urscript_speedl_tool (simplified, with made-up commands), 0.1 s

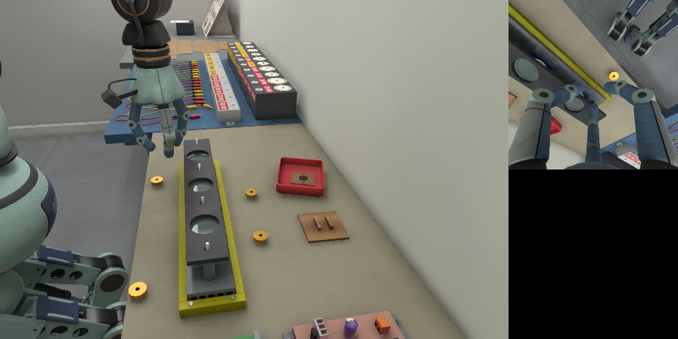R -164 299 573, 1 100 -1, -43 2 90, 37, tips 0 -25 147, 24 14 147, -23 13 147. Base. Camera 414, 1 52 85, 100 -1 0

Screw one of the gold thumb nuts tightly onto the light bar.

speedl(in_tool([0.042, 0.126, 0.118, -0.01, 0.02, -0.19]), a=5)
rq_move(221)
set_thumb([0.000, 0.000, 0.000])
set_index([0.000, 0.000, 0.000])
set_middle([0.009, -0.001, -0.001])
set_base([0.000, 0.000, 0.00])
